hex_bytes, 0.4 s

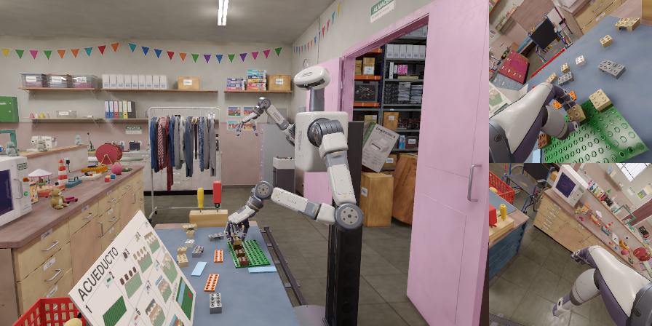R 19 70 1882, 0 100 0, -100 0 -7, 96, tips 15 -12 123, 21 106 124, 4 106 125, -13 107 122, -28 104 102. L -28 456 1135, -1 100 -1, 98 1 19, 26, tips 15 -26 124, 24 -67 125, 6 -67 125, -10 -43 56, -22 -42 51. Base. Camera 522, 0 13 99, 100 0 0

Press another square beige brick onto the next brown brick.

800800800800800800000800800800800800800800800800800800800800800800807801850800800800E23800800800800800800800800800800800800800800800800800800
